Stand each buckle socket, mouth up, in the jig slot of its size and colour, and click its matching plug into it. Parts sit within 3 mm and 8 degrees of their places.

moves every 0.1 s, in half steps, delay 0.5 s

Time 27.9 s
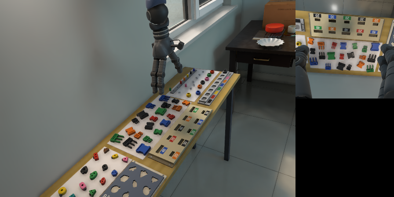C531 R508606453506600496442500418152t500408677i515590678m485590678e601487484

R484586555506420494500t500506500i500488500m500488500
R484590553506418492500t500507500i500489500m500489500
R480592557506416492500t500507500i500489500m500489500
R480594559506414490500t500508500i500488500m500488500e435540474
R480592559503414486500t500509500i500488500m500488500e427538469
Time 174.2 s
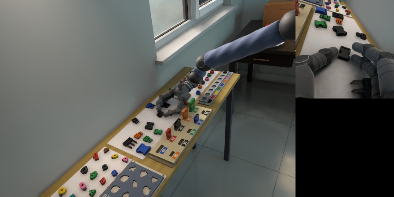C531 R496668483424534445436473572027t500474676i515525678m485524678e638573468

Rt500504499i500500499
hold
hold
R502488498
R504474498504498500500
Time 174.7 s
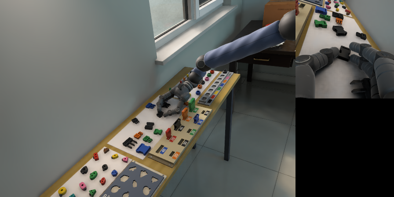C531 R496668483424534445436473572022t500476676i515519678m485522678e638573468

R514452493516496501500t500502500
R526434489530492503500
R544420486550486506500
R555414484568480505500
R561416482576474503500
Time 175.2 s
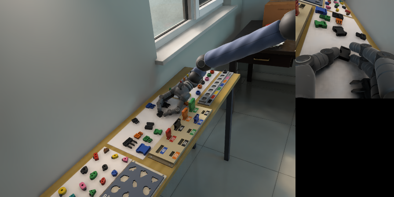C531 R496667483424534445436473572020t500478676i515519677m485522678e638573468

R563420480576468501500
R561434480574464499500
R563450480574460495500
R561472478572456491500
R561490480570454489500e524450505
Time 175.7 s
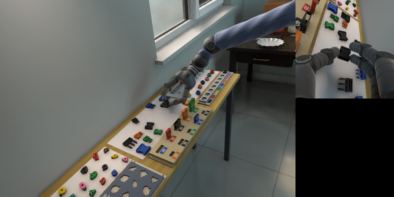C531 R506649481428554456430444544021t500477677i515519677m485522678e658557475

R561514478567452485500
R563532478565452482500t500503499
R561546476561450478500
R559552478559448474500
R557554480555450470500
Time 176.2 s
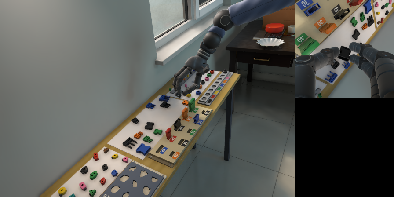C531 R524637476442579479426439473021t500477677i515519677m485522678e675534479

R551552480549454470500
R537540483535466477500
R524526489521480483500
R512518494510490492500t500502499
R502512496
